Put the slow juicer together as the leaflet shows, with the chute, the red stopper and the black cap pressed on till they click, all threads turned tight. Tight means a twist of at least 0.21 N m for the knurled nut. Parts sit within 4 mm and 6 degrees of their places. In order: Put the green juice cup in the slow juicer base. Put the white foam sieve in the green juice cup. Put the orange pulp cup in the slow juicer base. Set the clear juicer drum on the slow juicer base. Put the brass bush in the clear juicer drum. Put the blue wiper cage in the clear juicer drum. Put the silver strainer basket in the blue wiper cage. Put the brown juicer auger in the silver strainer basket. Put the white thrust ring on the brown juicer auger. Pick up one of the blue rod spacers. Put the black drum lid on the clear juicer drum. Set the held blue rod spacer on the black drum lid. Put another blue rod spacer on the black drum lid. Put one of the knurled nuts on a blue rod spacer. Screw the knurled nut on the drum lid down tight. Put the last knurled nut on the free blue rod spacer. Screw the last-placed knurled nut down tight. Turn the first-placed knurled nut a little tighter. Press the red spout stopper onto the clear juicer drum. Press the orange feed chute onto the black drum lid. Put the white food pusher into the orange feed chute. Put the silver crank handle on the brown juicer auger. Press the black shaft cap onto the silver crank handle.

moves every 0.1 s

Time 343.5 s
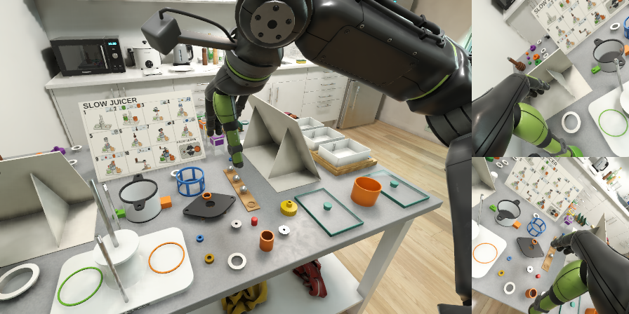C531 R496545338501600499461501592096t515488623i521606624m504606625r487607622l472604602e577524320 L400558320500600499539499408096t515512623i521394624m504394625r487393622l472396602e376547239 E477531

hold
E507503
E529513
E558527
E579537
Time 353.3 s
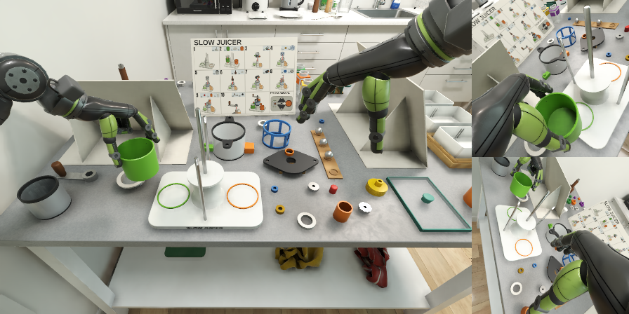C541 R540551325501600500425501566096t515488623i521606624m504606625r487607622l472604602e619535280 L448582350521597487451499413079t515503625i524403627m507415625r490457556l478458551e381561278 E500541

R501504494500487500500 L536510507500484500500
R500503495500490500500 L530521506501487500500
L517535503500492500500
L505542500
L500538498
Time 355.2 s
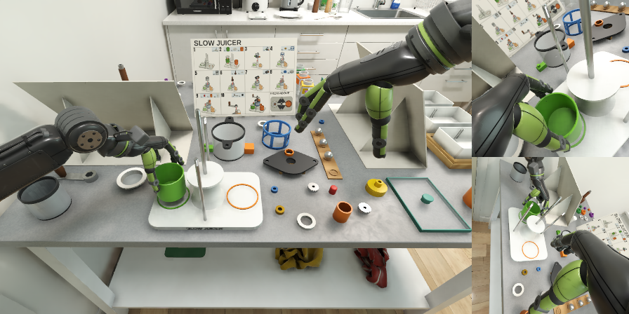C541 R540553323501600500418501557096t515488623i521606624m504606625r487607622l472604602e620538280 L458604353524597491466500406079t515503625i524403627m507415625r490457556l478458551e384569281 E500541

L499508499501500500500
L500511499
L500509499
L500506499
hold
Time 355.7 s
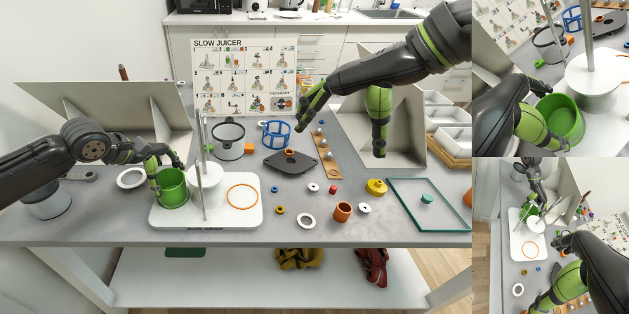C541 R540553323501600500418501557096t515488623i521606624m504606625r487607622l472604602e620538280 L458609353524597492466501406079t515503625i524403627m507415625r490457556l478458551e384571280 E500541

hold
L500499499
Lt499493501
Lt499495501m500507500
Lt500498500m500502500
Lt500501500i500499500m500499500
Lt500503500i500498500m500497500
Lt500504500m500495500
hold
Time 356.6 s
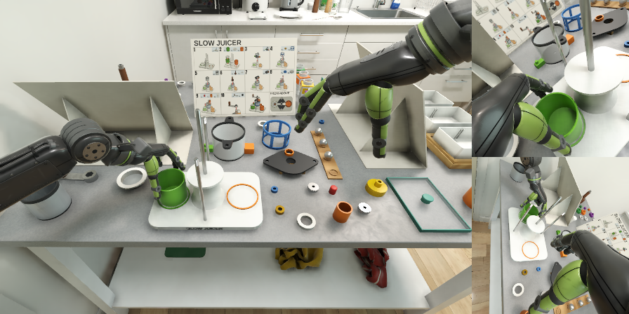C541 R540553323501600500418501557096t515488623i521606624m504606625r487607622l472604602e620538280 L458609353524597492466501406087t515508624i524402627m507411626r490457556l478458551e384571280 E500541

Li500502501
Lm500497500r500500501l500500501
Li500499500m500488500r500500503l500502503
Lt500501500i500495499r500501503l501503504
Li500494498m500492499r500502507l500501504
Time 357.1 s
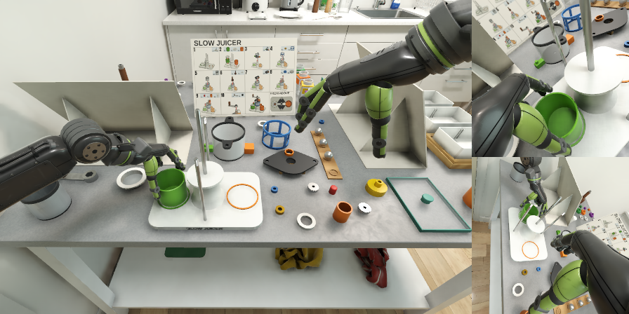C541 R540553323501600500418501557096t515488623i521606624m504606625r487607622l472604602e620538280 L458609353524597492466501406094t515508624i524401626m507399626r490458559l478460555e384571280 E500541

Lt500501500i500496499l500500503
L500496499r500500504l500500503
L500483499r500500502
L498469500r500500502
L487464505501499503500l501500501
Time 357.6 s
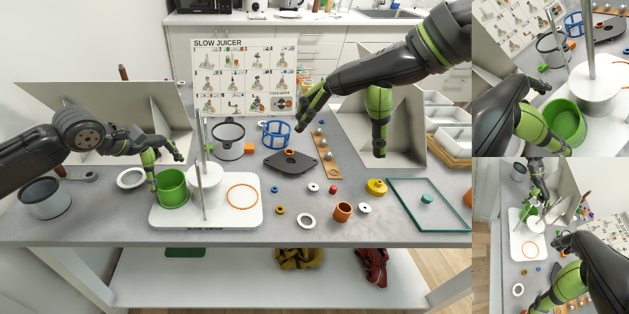C541 R540553323501600500418501557096t515488623i521606624m504606625r487607622l472604602e620538280 L457601353523597492466501406096t515509624i524398625m507397625r490460565l478460558e384568280 E500541

L474467512501498506500e498482502
L461479518502497508500e497483500
L453492521503497510500l500501501
L451499521503497511500
L453503521503496511500
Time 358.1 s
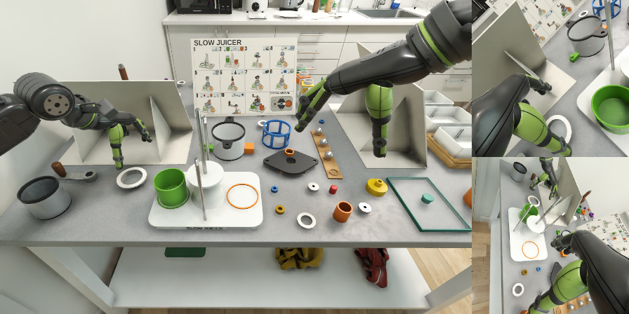C541 R540552323501600500418501557096t515488623i521606624m504606625r487607622l472604602e620538280 L434594364507600497471500404096t515509624i524398625m507397625r490460566l479461560e383562280 E500541

L463517517502497508500
L476532511502498506500
L488535504
L496528500
L500515499
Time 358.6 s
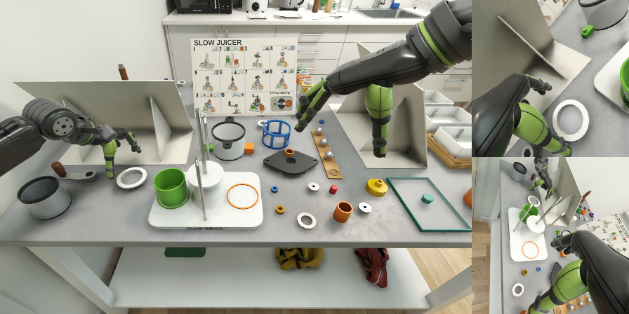C541 R540552323501600500418501557096t515488623i521606624m504606625r487607622l472604602e620538280 L424609368500600499473499404096t515509624i524398625m507397625r490460566l478461560e382566278 E500541

L501504499
hold
hold
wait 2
L501508499t500501500i500499500
L501517499
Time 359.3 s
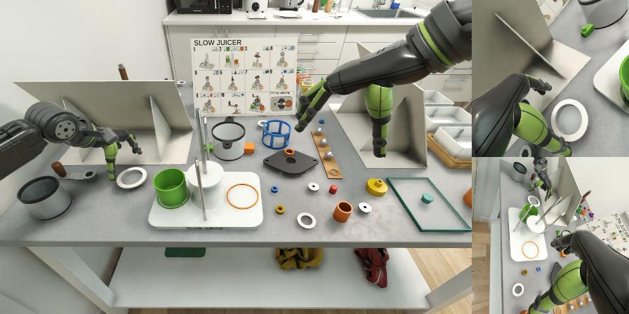C541 R540552323501600500418501557096t515488623i521606624m504606625r487607622l472604602e620538280 L424611369500600500473500404096t515509624i524398625m507397625r490460566l478461560e382567278 E500541

L500521499
L500521499
L501520499
L501517499
L500510499
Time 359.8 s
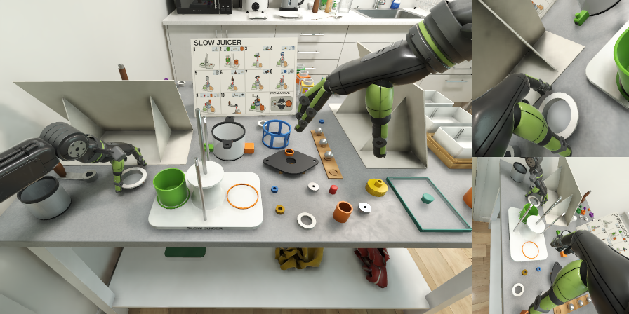C541 R540552323501600500418501557096t515488623i521606624m504606625r487607622l472604602e620538280 L425622369500600500473500404096t515510624i524398626m507397625r490460566l478461560e383571278 E500541

hold
hold
hold
Lt500488501i500509500m500511500
hold
Li500508499m500505500
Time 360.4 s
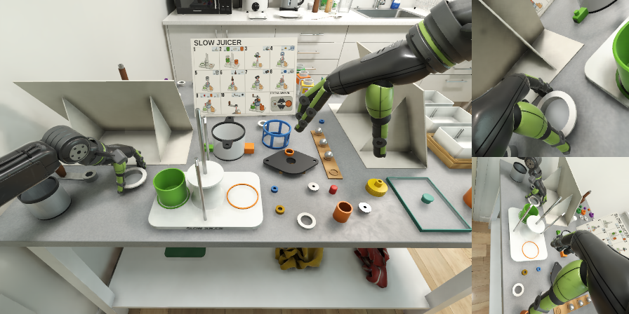C541 R540552323501600500418501557096t515488623i521606624m504606625r487607622l472604602e620537280 L425623368500600500473500404082t515503624i524406626m507405625r490460566l478461560e383572278 E500541

Lt500501500i500502499m500501500
Lt500504499i500499500m500503500
Lt500502500i500500501m500504500r500500497l501499498
Lt500496501i500503501m500505500
Lr500500497l501500497
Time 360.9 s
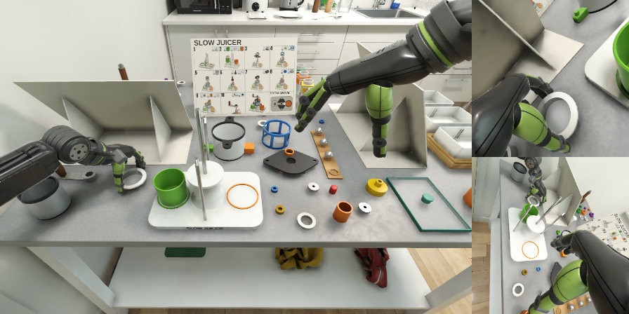C541 R540552323501600500418501557096t515488623i521606624m504606625r487607622l472604602e620538280 L424623368500600500473500404081t515503625i524407626m507408625r490459564l479461558e383572278 E500541

Lt500496500m500504500r500500497l500500498
Lr500500497l500500498
Ll500499498
L500491499r500499498l500499498e499494501
L500477499e499489503
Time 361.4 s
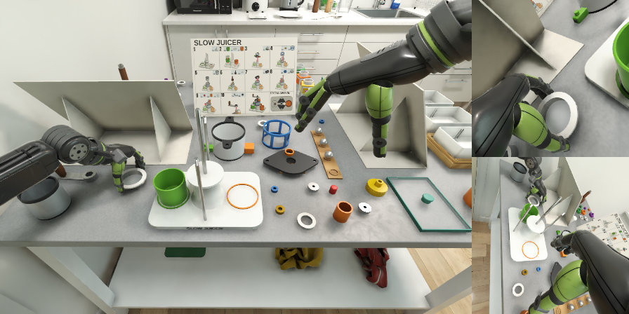C541 R540552323501600500418501557096t515488623i521606624m504606625r487607622l472604602e620537280 L425622368500600500473500404078t515502625i524409626m507410625r490459560l479460555e383571278 E500541

L500463499e499485504
L501453499
L506449497500501500500
L515450493
L526460487500502500500
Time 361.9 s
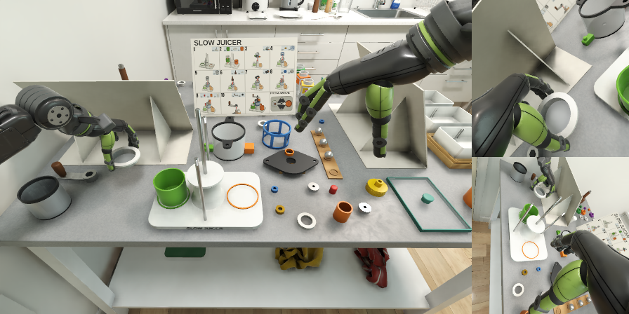C541 R540552323501600500418501557096t515488623i521606624m504606625r487607622l472604602e620537280 L427599367500600500473500404077t515502625i524410626m507410625r490459559l479460554e382562279 E500541

L538475481500503500500
L545488478500503500500t499497501
L547495477500503500500
L546501477500503499500
L543506478500503499500t500497500e510503511
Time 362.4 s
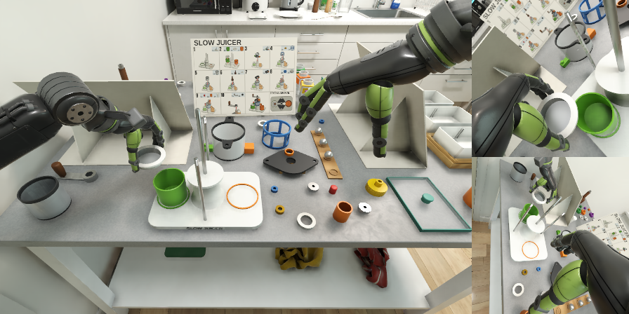C541 R540552323501600500418501557096t515488623i521606624m504606625r487607622l472604602e620538280 L450592357500600501468500405077t515501626i524410626m507410625r490459559l479460554e386562284 E500541

L532513484e508502509
L515519492500501500500e503505503
L503518497e499509498
hold
L499501499
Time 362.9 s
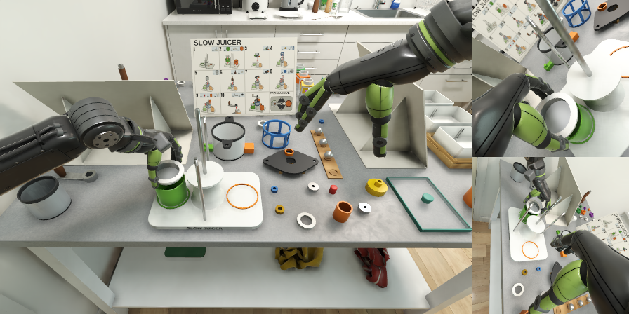C541 R540552323501600500418501557096t515488623i521606624m504606625r487607622l472604602e620537280 L458600352500600500466500406076t515501625i524410626m507410625r490459559l479460554e388564286 E500541

Lm500503500
hold
L500499499500500499500
L500499499501500498500
L499499499502500497500
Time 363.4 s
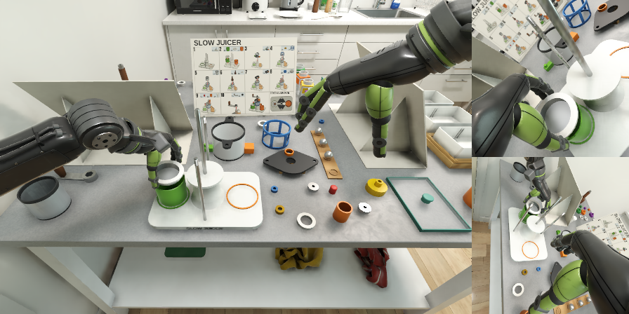C541 R540552323501600500418501557096t515488623i521606624m504606625r487607622l472604602e620538280 L458600352501600501466501406076t515501625i524410626m507411625r490459559l479460554e387564285 E500541

L499499499502500497500
L499500499501500497500
L500500498501500496500
L500500498501500497500
L500499499
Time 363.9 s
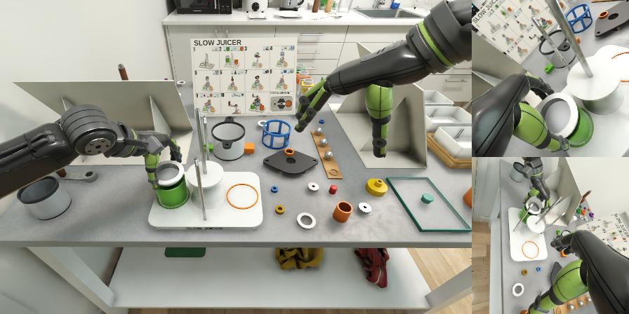C541 R540552323501600500418501557096t515488623i521606624m504606625r487607622l472604602e620538280 L458601352508600503466506406076t515501625i524410626m507411625r490459559l479460554e385566282 E500541

L500499499501500500500
hold
L500499499
hold
L500500499500500499500
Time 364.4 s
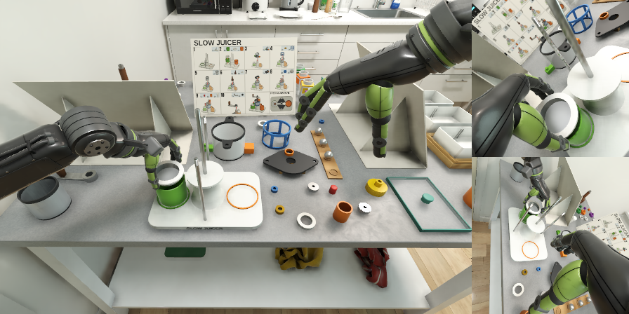C541 R540552323501600500418501557096t515488623i521606624m504606625r487607622l472604602e620538280 L458601352508600504466506406076t515501625i524410626m507411625r490459559l479460554e385566282 E500541

L500500499501500498500
L499500499501500498500t501497501
L500501499501500498500
L500502499t501497500
L500503499t500498500
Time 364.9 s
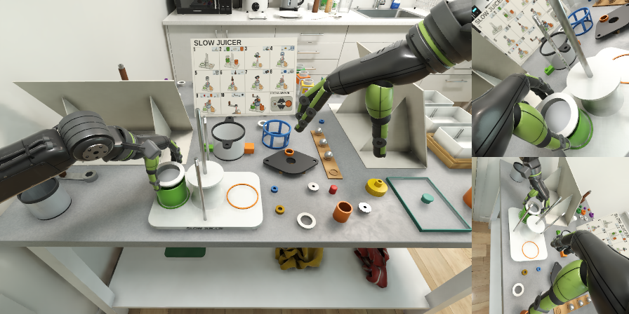C541 R540552323501600500418501557096t515488623i521606624m504606625r487607622l472604602e620538280 L458602352511599505466509406075t516500625i524410626m507411625r490459559l479460554e384567281 E500541

L500504499
L499505499t499498500
L499506499
L500506499
L500505499t500497500
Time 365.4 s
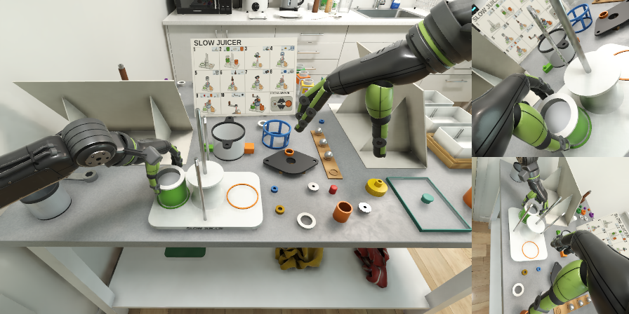C541 R540552323501600500418501557096t515488623i521606624m504606625r487607622l472604602e620538280 L458605352511599505466509406076t515501625i524410626m507411625r490459559l479460554e384568280 E500541

L500503499i500501500
L500501499
Lm500503500
Lt500496501i500501500m500504500
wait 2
Ri501500500r500492501l500499501
Ri502500500m501500500r500462496l502480507
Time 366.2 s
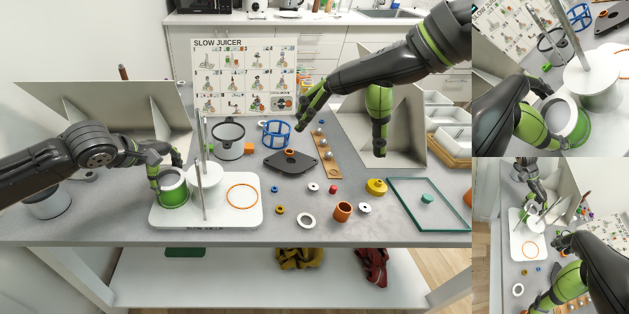C541 R540552323501600500418501557096t515488623i521606624m504606625r487606622l472604602e620538280 L458606352511599505466508406074t515500625i524411626m506411625r490459559l479460554e384568280 E500541

Rm502500500r502437471l505448498
Ri502500500m502500500r502448450l507438471
Rr502475452l505460452
Rr501496474l502487464
Rl500500483
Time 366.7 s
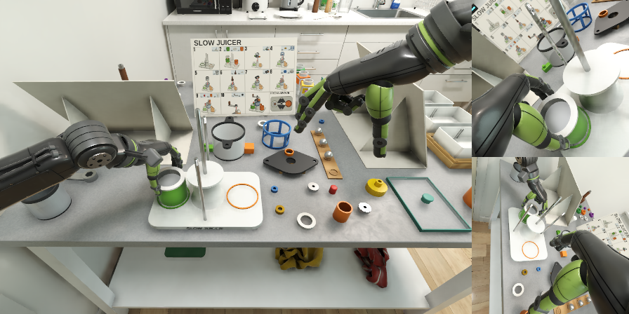C541 R540552323501600500418501557096t515488623i524605624m506606625r490540571l479538569e620538280 L458606352511599505466508406074t515500625i524411626m506412625r490459559l479460554e384568280 E500541

Rl500501496
Rt500504501i500495501m500498500r500500498l500501497 Lt500498500m500501500
Rt500515504i499490503m500492501r500500497l501500497 Lt500501500m500499500
Rt500506502i500496502m500497501r500500499l501500499 Lt500502500i500498500m500498500
Rt500498500i500502500m500499500 Lt500504500i500495500m500496500
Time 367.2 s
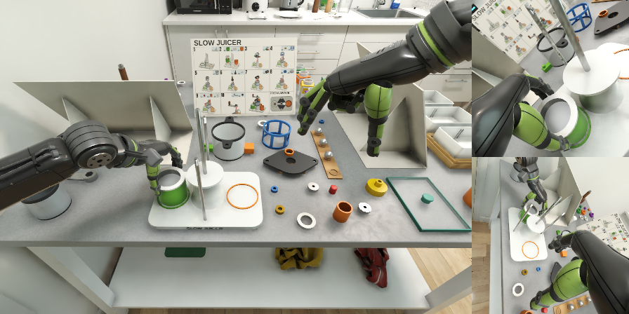C541 R540552323501600500418501557087t515497626i524599627m506601626r490540565l479539559e620538280 L458606352511599505466508406076t515502625i524411626m507410626r490459559l479460554e384568280 E500541

Rm500502499 Lt500508499i500492501m500486500r500500502l500500501
Lt500508498i500492500r500501504l500501503
Lt500503500i500493499r500501505l500501504
Lt500501500i500496499r500501503l501501504
R507502500500502500500 L500492499r500500502l500500502
